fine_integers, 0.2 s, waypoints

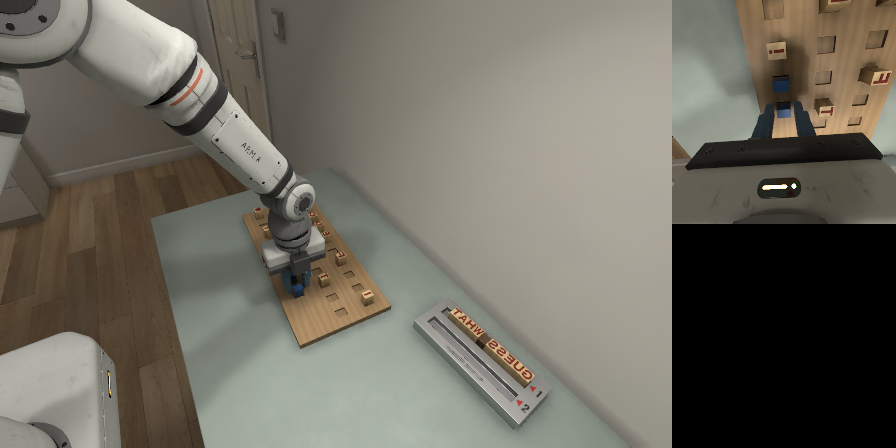R 515 147 882, 0 0 -100, 100 -7 0, 28. Base. Camera 360 -267 1417, 39 65 -65, 87 -50 1
51533,14727,88152,22955,21446,48,2803,0,0,0

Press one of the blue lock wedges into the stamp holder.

51448,14752,87923,22948,21447,67,2803,-22,2,0
